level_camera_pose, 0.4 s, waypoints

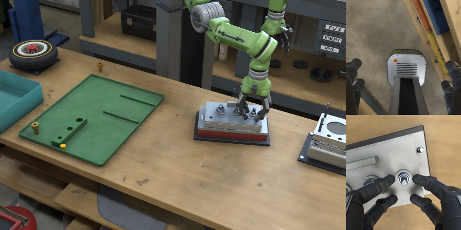R 284 894 1218, 1 100 -1, 95 -1 -32, 26, tips 19 -20 147, 18 22 147, -18 18 147, -18 -18 147. L 396 849 1565, 0 100 0, -84 0 -54, 126, tips 18 74 147, 18 -74 147, -18 -74 147, -18 74 147. Base. Camera 984, 1 60 80, 100 -2 0
R571724555501600499595499468026t500500500i500500500m500500500r500500500 L599712641500600500416500446126t500500500i500500500m500500500r500500500 B500500500

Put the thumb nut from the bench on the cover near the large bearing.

R571722555501600499595499468022i500497500
